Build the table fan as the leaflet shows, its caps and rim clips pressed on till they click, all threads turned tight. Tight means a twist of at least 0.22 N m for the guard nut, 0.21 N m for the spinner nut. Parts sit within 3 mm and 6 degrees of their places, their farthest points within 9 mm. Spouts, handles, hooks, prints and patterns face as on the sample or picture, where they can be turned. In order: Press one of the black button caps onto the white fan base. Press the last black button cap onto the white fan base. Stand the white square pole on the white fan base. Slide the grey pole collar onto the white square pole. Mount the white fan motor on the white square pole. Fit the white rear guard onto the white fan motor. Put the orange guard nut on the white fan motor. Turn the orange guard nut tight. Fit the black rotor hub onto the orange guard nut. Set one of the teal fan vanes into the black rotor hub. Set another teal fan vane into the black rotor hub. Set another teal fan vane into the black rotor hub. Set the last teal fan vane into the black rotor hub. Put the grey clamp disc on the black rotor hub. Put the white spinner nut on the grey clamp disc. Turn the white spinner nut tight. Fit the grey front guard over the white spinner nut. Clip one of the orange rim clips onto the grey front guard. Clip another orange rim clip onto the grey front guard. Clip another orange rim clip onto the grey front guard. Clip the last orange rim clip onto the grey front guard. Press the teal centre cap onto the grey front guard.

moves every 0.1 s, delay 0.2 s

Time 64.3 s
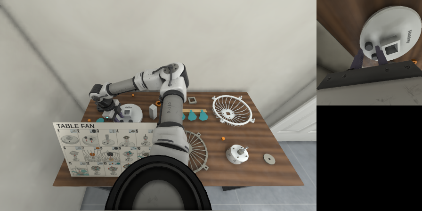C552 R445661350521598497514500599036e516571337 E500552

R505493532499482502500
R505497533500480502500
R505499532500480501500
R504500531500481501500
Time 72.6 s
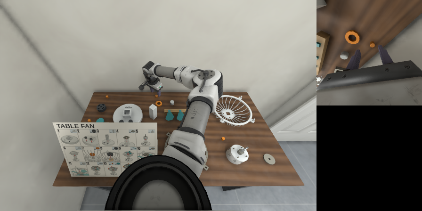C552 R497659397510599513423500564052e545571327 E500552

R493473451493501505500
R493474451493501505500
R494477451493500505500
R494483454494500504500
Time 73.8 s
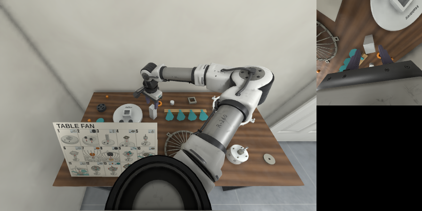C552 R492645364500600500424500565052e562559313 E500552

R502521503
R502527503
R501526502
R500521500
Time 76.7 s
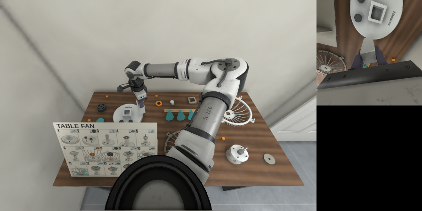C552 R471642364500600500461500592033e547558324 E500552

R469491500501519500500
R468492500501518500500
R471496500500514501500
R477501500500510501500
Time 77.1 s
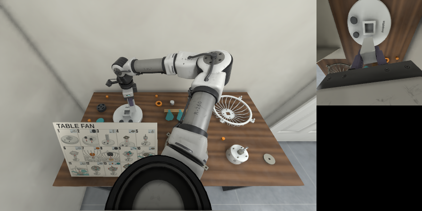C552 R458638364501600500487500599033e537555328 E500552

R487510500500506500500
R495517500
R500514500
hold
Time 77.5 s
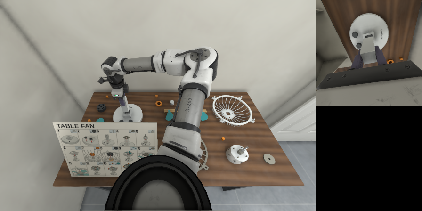C552 R452640364500600500497500600033e532557331 E500552

hold
hold
R500500500
R500502500
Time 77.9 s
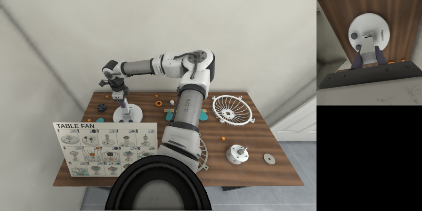C552 R452643364500600500497500600033e532558331 E500552

R500504500501501500500
R500506500
R500506500
R499506500
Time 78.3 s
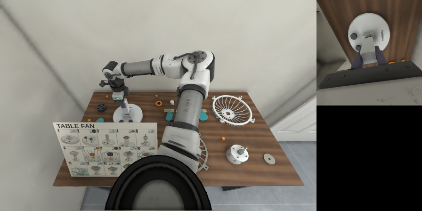C552 R452644364500600501498499600033e532559331 E500552

R500505500
R500506500
R500507500
R500508500
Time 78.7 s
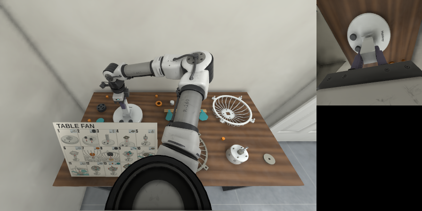C552 R452647364500600501498499600033e531560332 E500552

R500509500
R500510500
R500511500
R500511500
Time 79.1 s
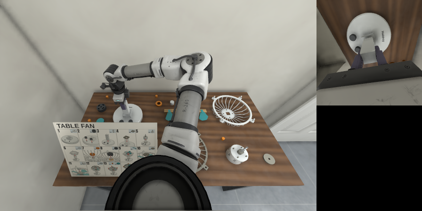C552 R452648364500600501498499600033e531561332 E500552

R500511500
R500511500
R500511500
R500511500
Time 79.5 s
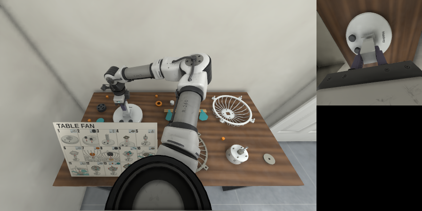C552 R452651364500600501498499600033e531562333 E500552

R500511500
hold
R500501501
hold
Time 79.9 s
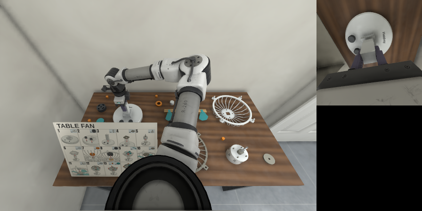C552 R451652364500600501498499600033e530563333 E500552

hold
R500501500
hold
hold
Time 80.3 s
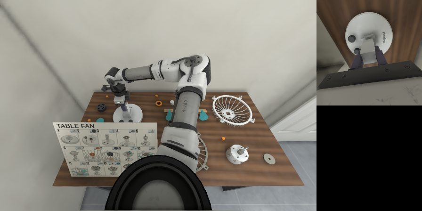C552 R452652364500600501498499600033e530563333 E500552

R500501500500500500517
hold
hold
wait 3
R500500500500500500522
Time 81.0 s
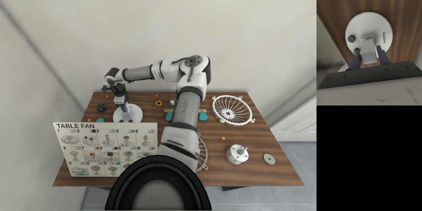C552 R452652364500600500498500600050e530563332 E500552

R501493500
R502481500
R509476503
R520478506
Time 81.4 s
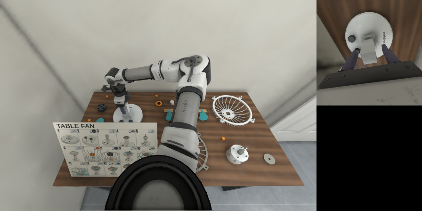C552 R452649364500600500498500600072e531561332 E500552

R534487510
R545495514
R553503516500499500500
R555509516
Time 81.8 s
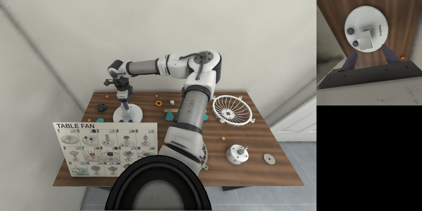C552 R462643367500600501498499600072e541557327 E500552

R554513516500498500500
R553514516
R554514516500499500500
R554514516500499500500
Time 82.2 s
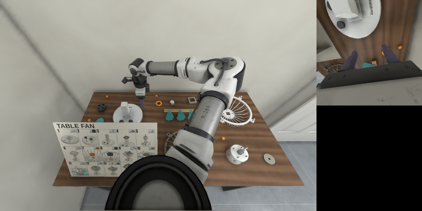C552 R484646374500600501496499600072e553560320 E500552

R554514516
R553514517500498500500
R553514517
R554514516
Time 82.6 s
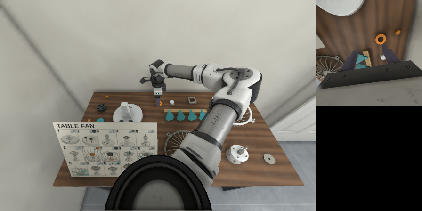C552 R509653381500600500494500600072e562564314 E500552

R554514516500499500500
R554514516500498500500
R553513517
R553513516500499499500
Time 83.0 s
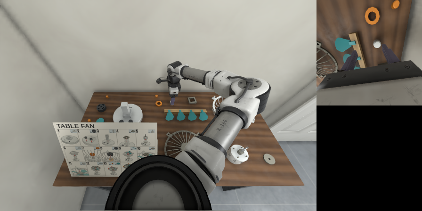C552 R528658387499600500492500600072e567570310 E500552

R552514516
R552514517501499500500
R546513515
R536510511
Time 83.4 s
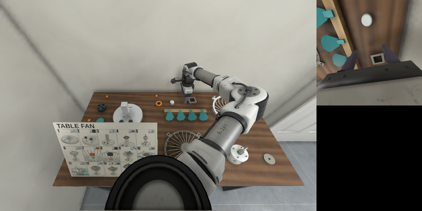C552 R553665394500600500491500600072e567577310 E500552

R521507507
hold
R501501501
hold
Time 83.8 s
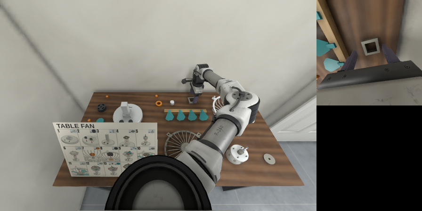C552 R563668397499600500490500600072e566581311 E500552

hold
R500506501
R500516503500499500500
R500521503500498500500
R500518502
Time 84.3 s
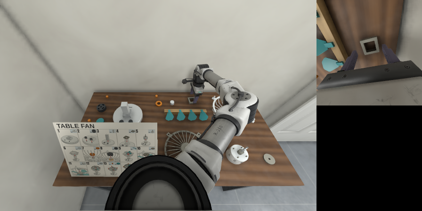C552 R563670397500600500490500600072e565583312 E500552

R501511501
R501505500
hold
R499500500500500500460
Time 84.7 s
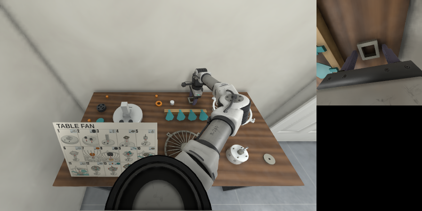C552 R563676398500600500488500599072e563586313 E500552

R499500500500500500460
R500500500500500500460
hold
R500500500500500500460
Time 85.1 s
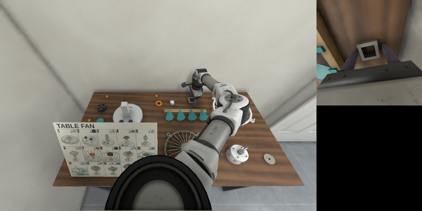C552 R563676398500600500488500599064e564586313 E500552

R500500500500500500490
R500500500500500500490
R500500500500500500490
hold
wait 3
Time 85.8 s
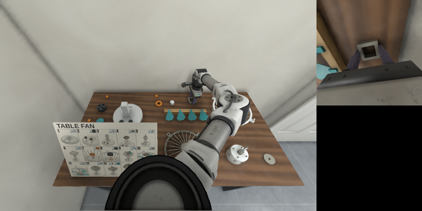C552 R563676398500600500488500599053e564586313 E500552

R499489499
R495479498
R484476495
R471480491
R458483487499501500500
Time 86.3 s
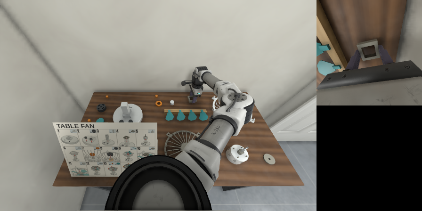C552 R560670397500600500489500599053e566582312 E500552

R451483484
R448482483499501500500
R447482484500501500500
R447482484500502500500
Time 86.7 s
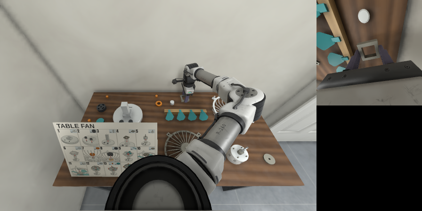C552 R542662391500600500490500599053e567573310 E500552

R447483484
R448483483499502501500
R447483483
R447482484500501500500
